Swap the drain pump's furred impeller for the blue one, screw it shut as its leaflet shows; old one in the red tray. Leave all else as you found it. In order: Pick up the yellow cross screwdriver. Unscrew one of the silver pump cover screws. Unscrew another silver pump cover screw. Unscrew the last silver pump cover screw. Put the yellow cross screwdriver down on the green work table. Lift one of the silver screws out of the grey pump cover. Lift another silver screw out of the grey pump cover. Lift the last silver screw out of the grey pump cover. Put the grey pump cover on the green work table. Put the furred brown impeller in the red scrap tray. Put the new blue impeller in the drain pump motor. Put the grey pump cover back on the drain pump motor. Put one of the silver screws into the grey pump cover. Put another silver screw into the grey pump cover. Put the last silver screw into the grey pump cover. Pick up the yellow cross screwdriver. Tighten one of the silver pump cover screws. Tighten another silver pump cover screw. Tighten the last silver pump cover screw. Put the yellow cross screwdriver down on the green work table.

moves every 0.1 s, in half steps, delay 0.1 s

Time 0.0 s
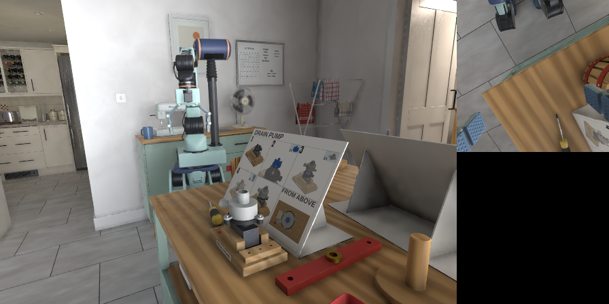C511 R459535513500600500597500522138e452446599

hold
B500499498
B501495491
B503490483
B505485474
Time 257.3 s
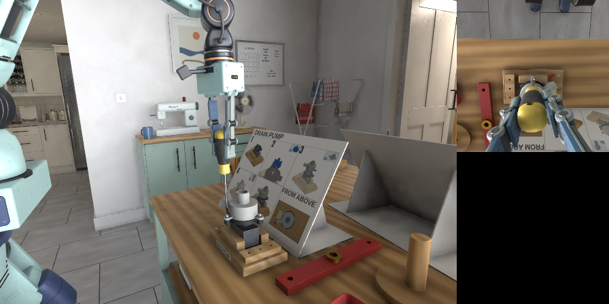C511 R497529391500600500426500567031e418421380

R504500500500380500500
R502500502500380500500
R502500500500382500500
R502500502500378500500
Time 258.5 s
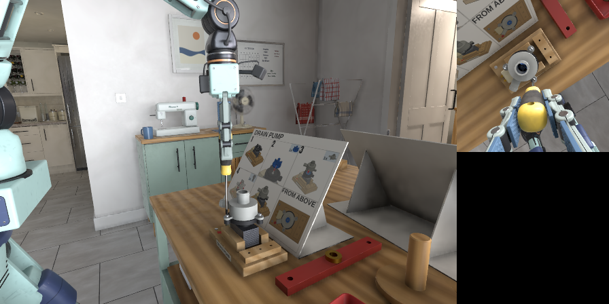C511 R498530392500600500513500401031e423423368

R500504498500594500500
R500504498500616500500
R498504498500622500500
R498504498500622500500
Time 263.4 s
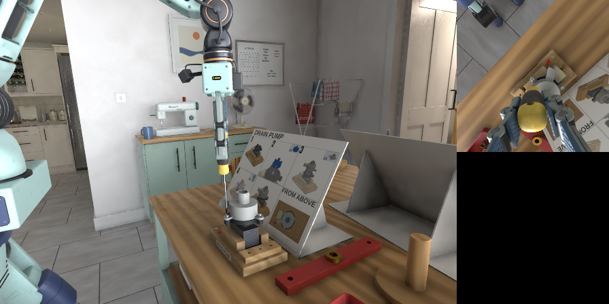C511 R496530392500600500495500600031e418421384

R502500496500382500500
R502500498500380500500
R504498498500380500500
R504500500500380500500
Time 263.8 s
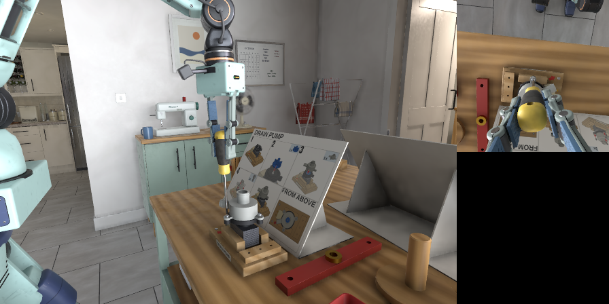C511 R497529391500600500419500559031e419421380

R504500500500380500500
R504500500500380500500
R502500502502380500500
R502500502502382500500
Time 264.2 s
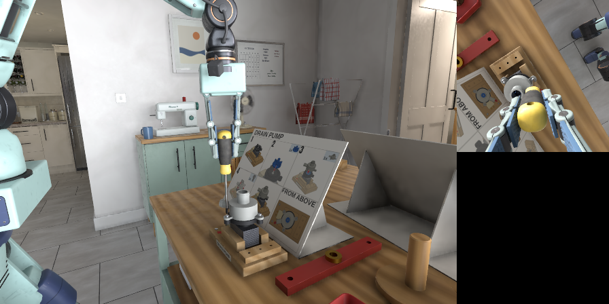C511 R498529391500600499404500472031e420421375

R502500502500380500500
R502500504500382500500
R502500506502380500500
R500502504502388500500
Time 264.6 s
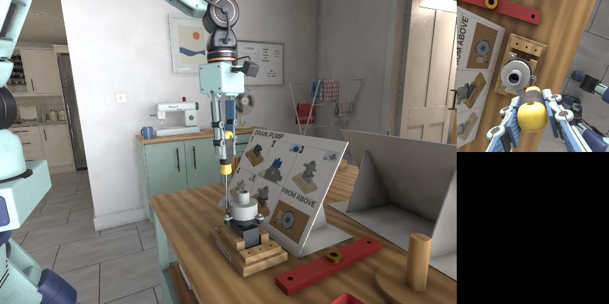C511 R498530392500600499461499408031e422422371

R500508500500430500500
R500512500500480500500
R500508500500540500500
R500502498500586500500
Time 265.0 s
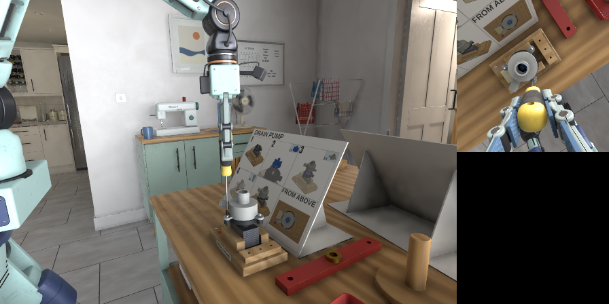C511 R498531392500600500512500401031e423423368

R498502498500606500500
R498504498500612500500
R498504500500608500500
R498504500500600500500
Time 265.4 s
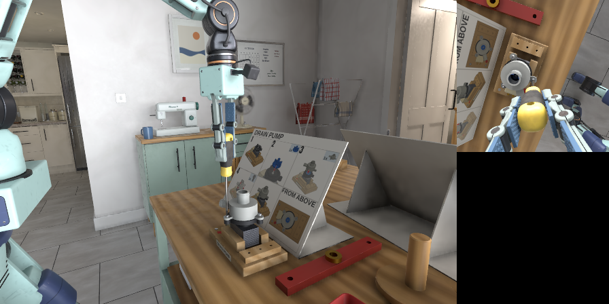C511 R498531391500600500444500417031e422422372

R500504500500564500500
hold
R500504500502506500500
hold
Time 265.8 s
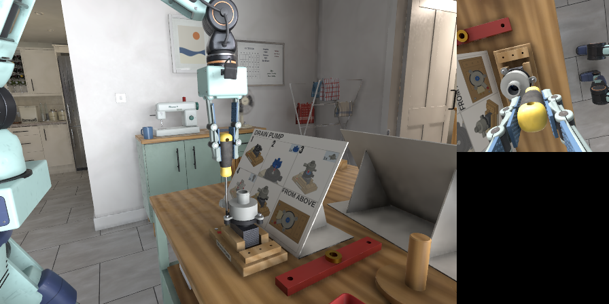C511 R498531391500600499413499451031e421422375

R500504502500508500500
R500504500500538500500
R498504500502564500500
R498504500502550498500
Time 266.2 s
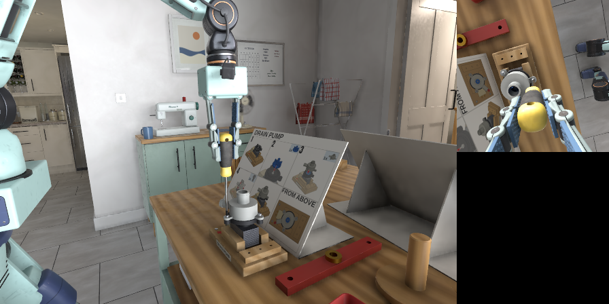C511 R498531391500600499408499462031e421422375

hold
hold
hold
R502494500
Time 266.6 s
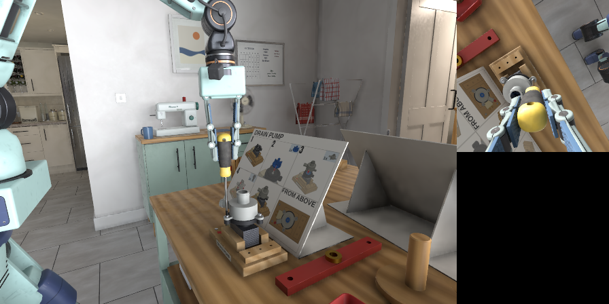C511 R497531391500600499402500481031e420421376

R502482500502498500500
R502458500502474500500
R508434496502446498500
R524454482500426500500
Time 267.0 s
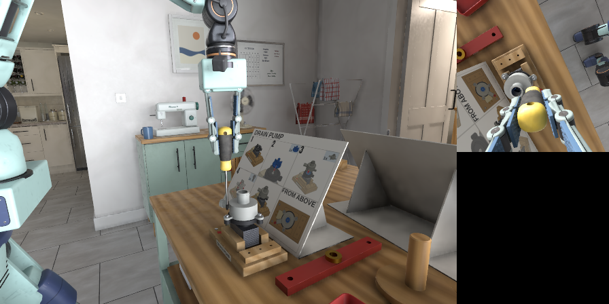C511 R498525391500600500405500468031e419421375

R546482473498420502500
R560496479500414500500
R562500493500414500500
R562502513500416498500
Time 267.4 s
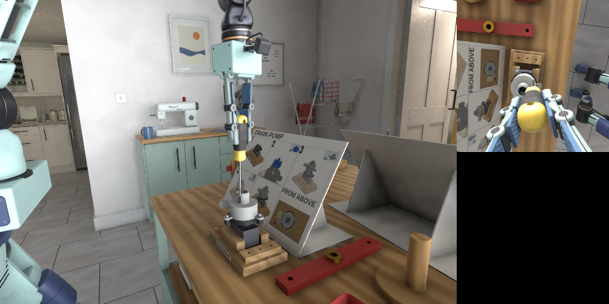C511 R508521387500600500440500420031e424424371

R556510527500422498500
R536528522500430498500
R514544510502444498500
R504532502502468498500
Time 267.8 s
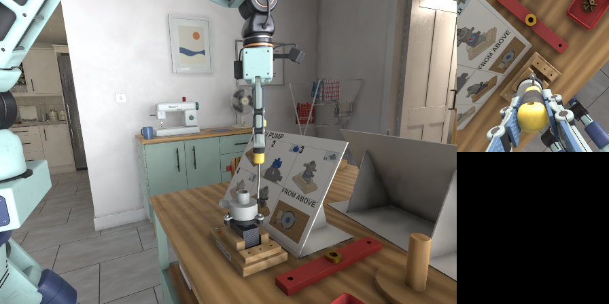C511 R518525391500600499492499400031e435432370

R500510500
R500498500500498500500
hold
R500500500
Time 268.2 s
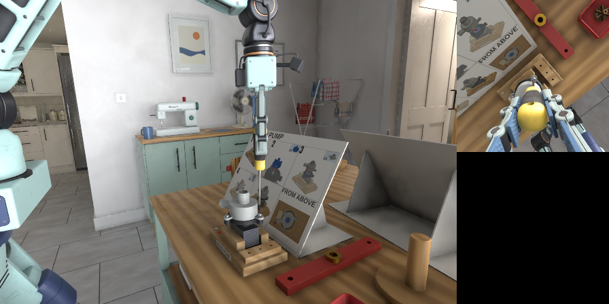C511 R518528391500600500501500400031e436433369

hold
hold
R500502498
R502506498
R502512498
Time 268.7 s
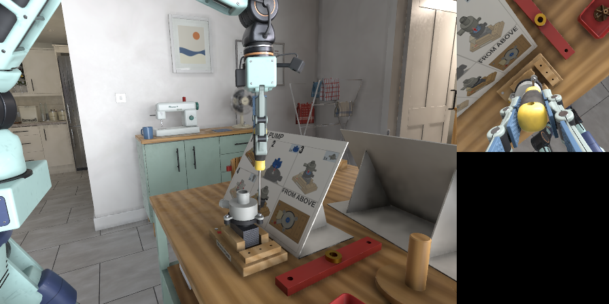C511 R518528391500600500501500400031e437433369

R500512500
R498508500
hold
R500502500500500500500
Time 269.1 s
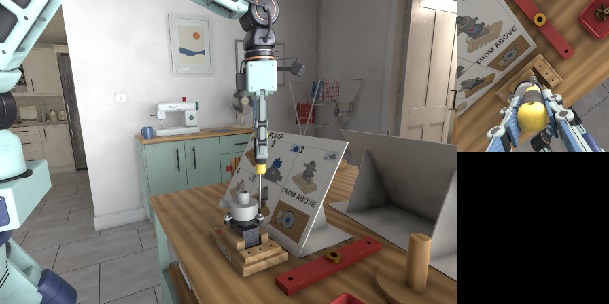C511 R518530391500600500501500400031e437434369

hold
R500502500500508500500
R500502498500550500500
R500502498500594500500
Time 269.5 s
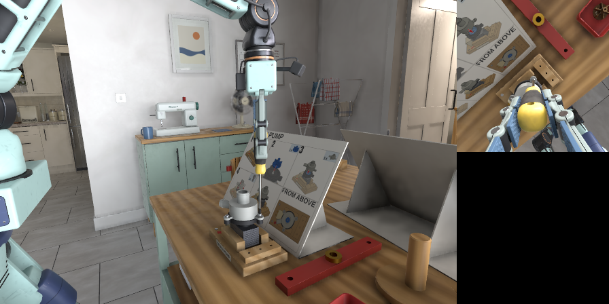C511 R518530390500600500494500400031e437434369

R500502498500614500500
R498502498498620500500
R498502500498620500500
R498502500500620500500
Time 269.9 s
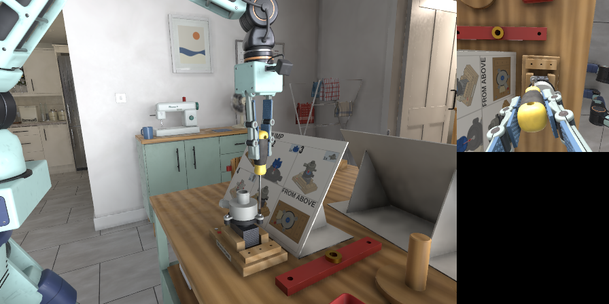C511 R518530390500600500421500439031e436433373

R498502500500618500500
R498502500500618500500
R496502502500620500500
R496502502500620500500
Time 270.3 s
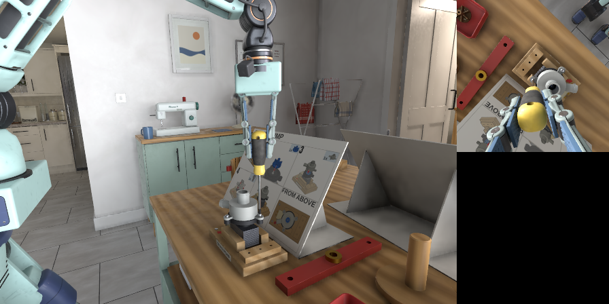C511 R517530389500600500403500524031e435432379

R498502502500618500500
R498502504500618500500
R498502504500620500500
R498502504500620500500
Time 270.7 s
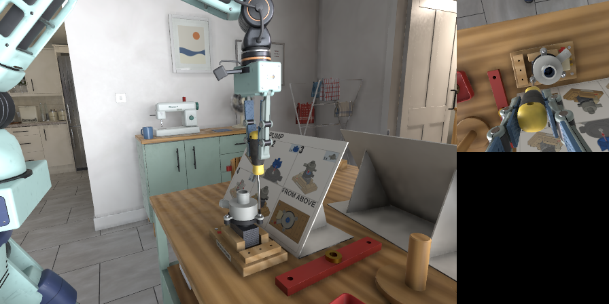C511 R516530390500600500457500590031e434431385

R500502504500622500500
R500502504500620500500
R502502504500618500500
R502502504500620500500
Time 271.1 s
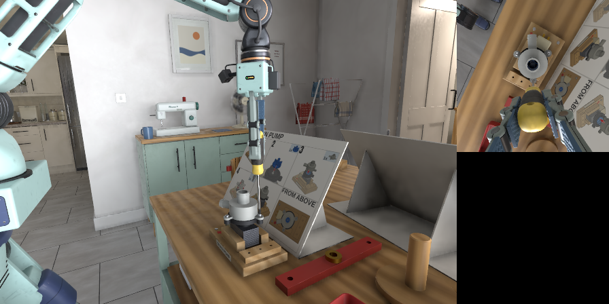C511 R516530390500600500544500590031e433432390

R502502504500620500500e498510536
R502502504500620500500
R502502502500620500500
R504504502500618500500
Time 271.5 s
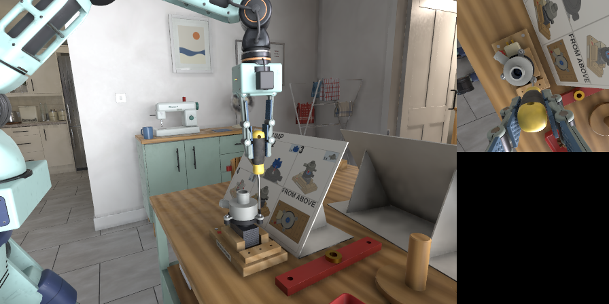C511 R517530391500600500598500521031e433434397

R504504502500618500500
R504504500500618500500
R502504500500620500500
R502504500500620500500
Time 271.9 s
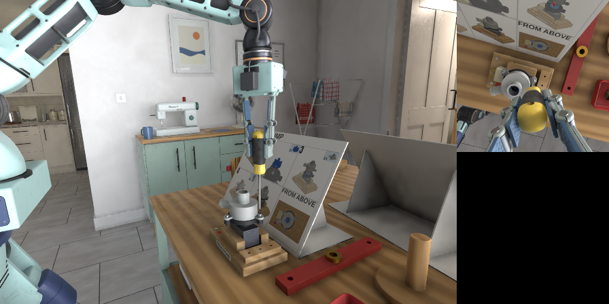C511 R517530391500600500577500437031e433437403

R500504500500618500500
R500504498500612500500
R500504500502572500500
hold
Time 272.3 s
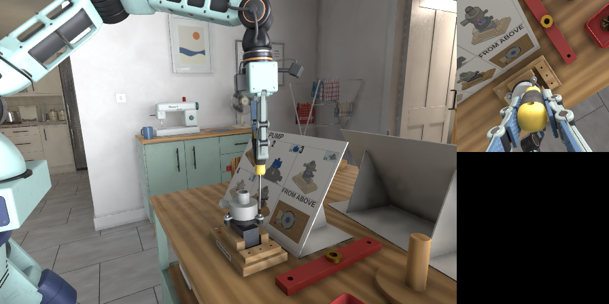C511 R518530390501600499506499400031e433440409

R500504502502504502500
hold
hold
R500496500502498500500
R500490500502490500500
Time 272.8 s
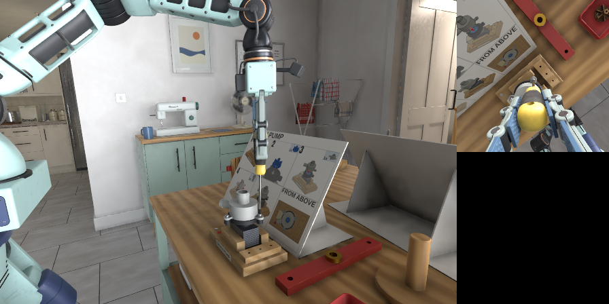C511 R518530390500600499500499400031e434441410

R500490500502448500500
R498494500500406500500
R498498502500386500500
R498500504500380500500
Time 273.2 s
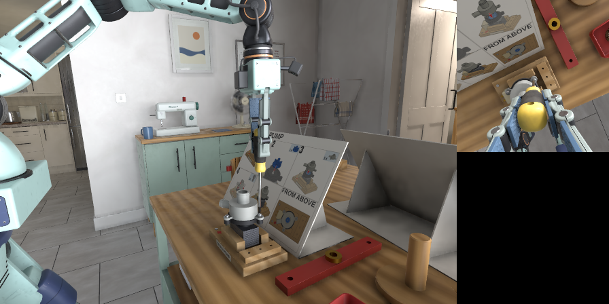C511 R518529390500600500536500407031e433439407

R496500502500380500500
R496498500500380500500e496486478
R496498500500382500500
R496500500500380500500
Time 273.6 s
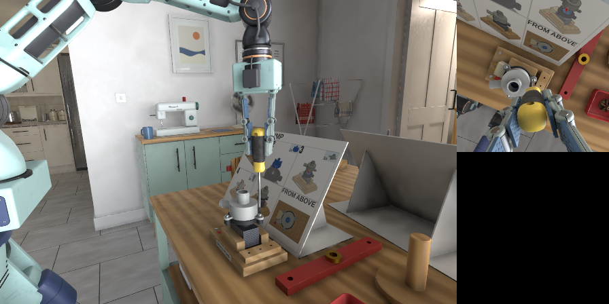C511 R517529391500600500595500470031e433435401

R496500498502380500500
R496498498502382500500
R498498498500380500500
R498498496500380500500
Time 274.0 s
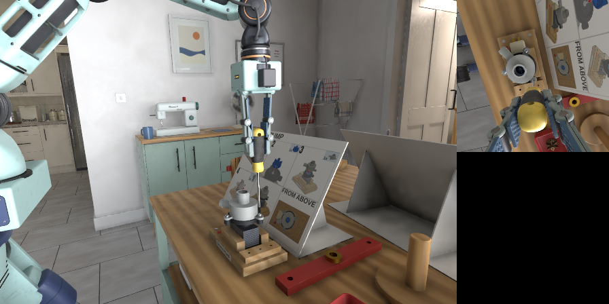C511 R516529391500600500583500556031e432433395

R498500496500382500500
R500500494500382500500
R500500496500380500500
R502500496500380500500
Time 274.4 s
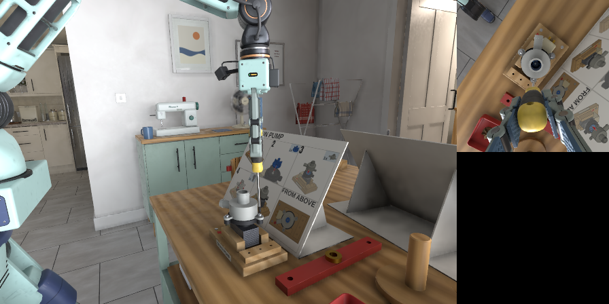C511 R516529390500600500508500600031e432431389

R502500496500380500500
R502498498500382500500
R504498498500382500500
R504500498500380500500
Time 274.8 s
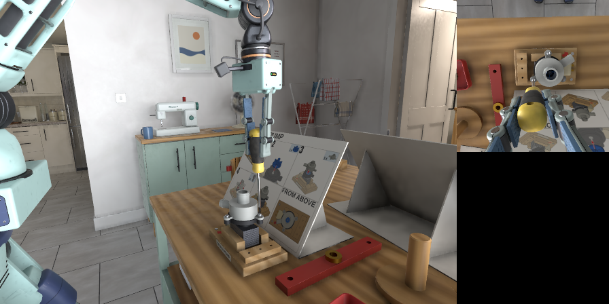C511 R516529389500600500427500569031e433431383

R504500498500380500500
R504500500500382500500
R504500502500380500500
R504500502502380500500
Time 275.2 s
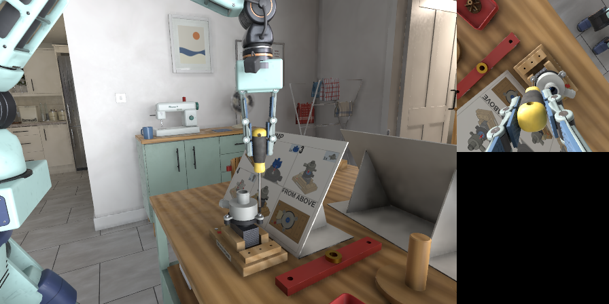C511 R517529389500600499401500486031e435432377

R504500502502380500500
R502500504500382500500
R502502506500382500500
R500502504500388500500
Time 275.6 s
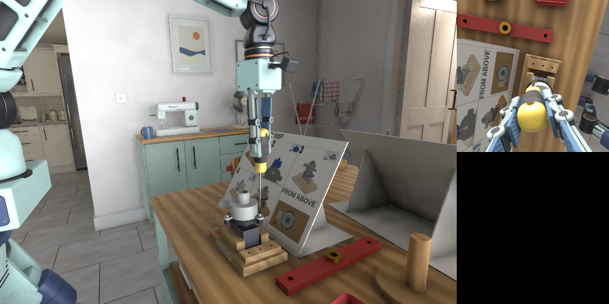C511 R518529390500600500450500414031e436433372

R500506502502430500500
R500510500502484500500
R500508498500546500500
R500504498500594500500
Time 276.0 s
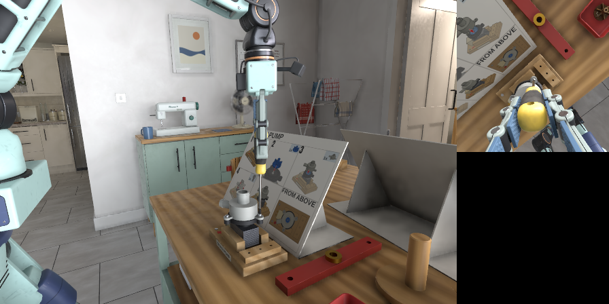C511 R518530391500600500498500400031e437434369

R498502498500614500500
R498502498500620500500
R496502498500622500500
R496502500500620500500
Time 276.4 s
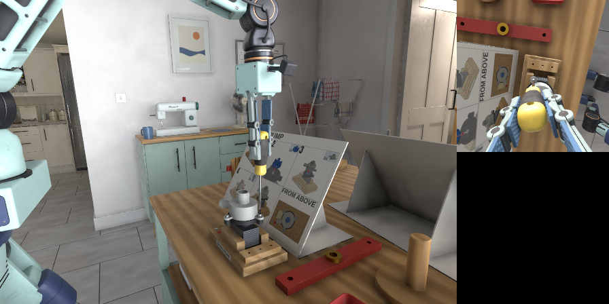C511 R518530390500600500429500430031e436433373

R496502500500620500500e494496534
R498502500500620500500
R498502502500620500500
R496502502500618500500
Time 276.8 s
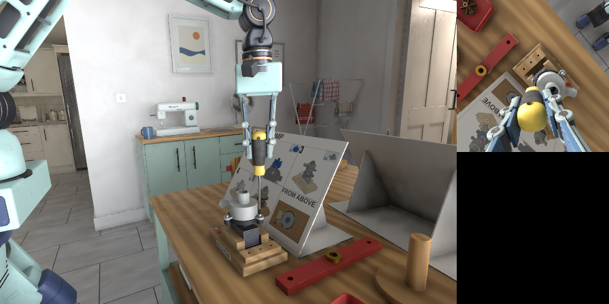C511 R517530389500600500401500513031e434432380

R496502502500620500500
R498502504500618500500
R498504504500622500500
R498504504500622500500
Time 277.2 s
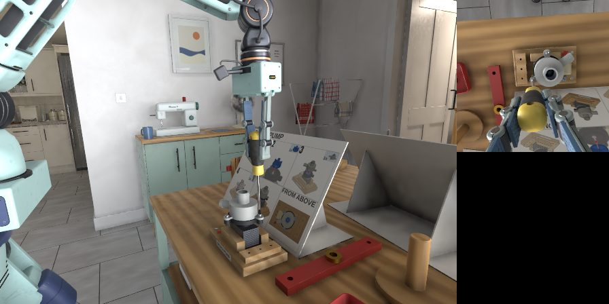C511 R516530389500600500447500585031e433431385

R500504504500620500500
R500504504500618500500
R502504504500620500500
R502504504500618500500
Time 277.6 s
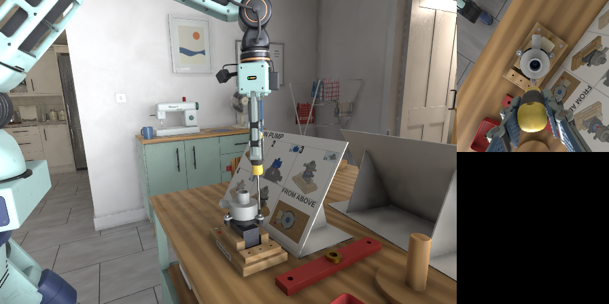C511 R516530390500600500535500594031e433432391

R502504504500620500500
R502504504500620500500
R504504502500622500500
R504504502500620500500
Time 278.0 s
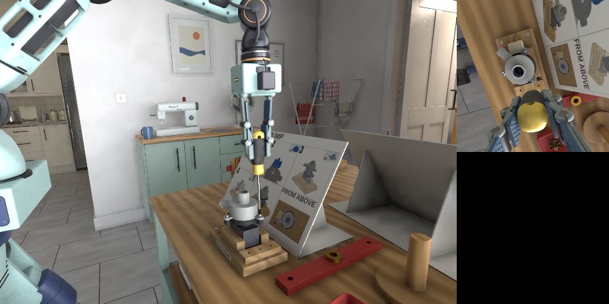C511 R516530391500600500595500532031e433434397

R504504500500618500500e502518536
R504504500500620500500
R504504500500620500500
R502504498500620500500
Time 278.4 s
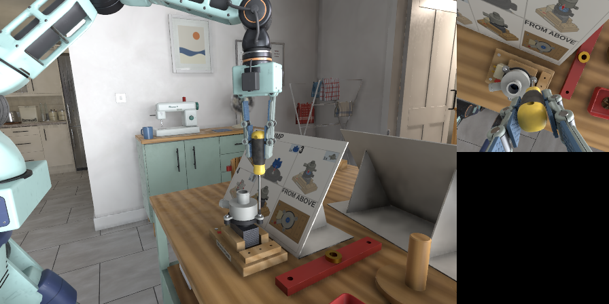C511 R517531390500600500584500446031e433437404

R502504498500620500500
R502504498500610502500
R500504500500570502500
R500504500500526500500
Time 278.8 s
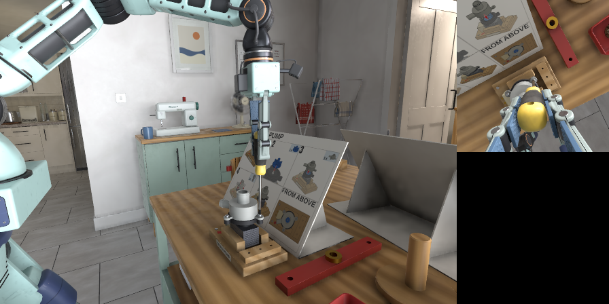C511 R518531390500600500513500401031e434441410

R498504500500504500500
hold
R500502500
R500496500
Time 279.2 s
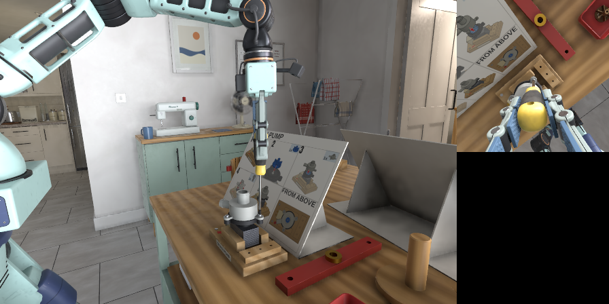C511 R518531390500600500500500400031e434442411

R500490502500490500500
R498490502502450500500
R496494502500406500500
R498498502500386500500
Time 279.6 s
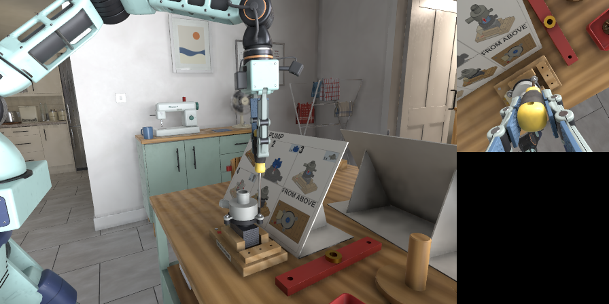C511 R518529390500600500526500404031e434440409

R498498504500382500500
R496500502500380500500
R494500500500380500500
R496498500502380500500
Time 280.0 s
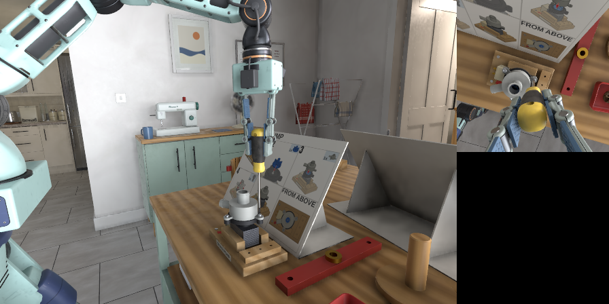C511 R517529391500600500591500459031e433437403

R496498498502380500500
R496500498500382500500
R496500498500382500500
R498498498500380500500
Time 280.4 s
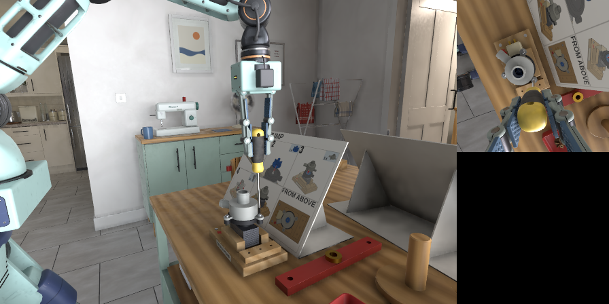C511 R516529391500600500589500546031e432433397

R498498494500380500500
R498500494500380500500
R500500496502380500500
R502500496500380500500e502496478
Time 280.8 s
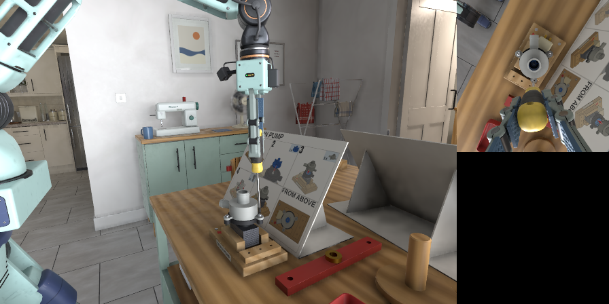C511 R516529390500600500519500598031e432432390

R502500496500382500500
R502500498500382500500
R504500496500382500500
R504498498500380500500
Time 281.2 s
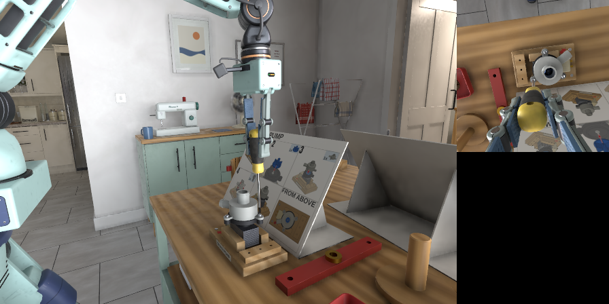C511 R516529389500600500435500576031e433431385

R504498500500380500500
R504500500502380500500
R504500500502382500500
R504500502500382500500
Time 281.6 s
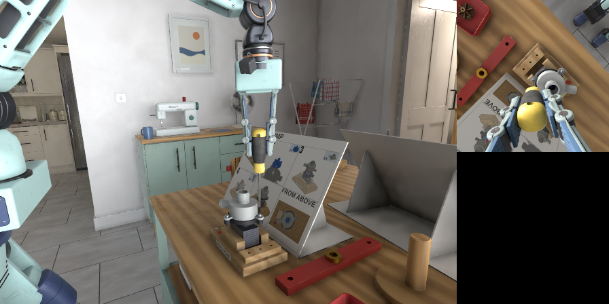C511 R517529389500600500400500497031e434432379

R504500504500380500500
R504500504500378500500
R502500504502378500500
R500500506502382500500
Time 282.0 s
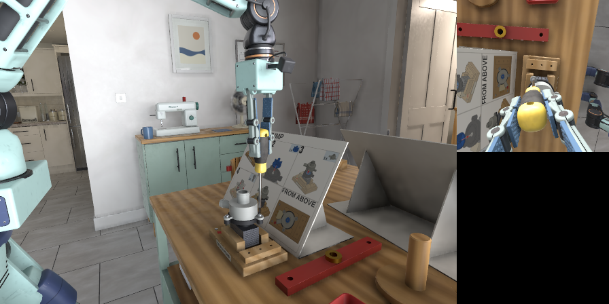C511 R518529390500600500440500420031e436433374

R500502504500390500500
R500508502500432500500
R500510500502484500500
R500508498500546500500
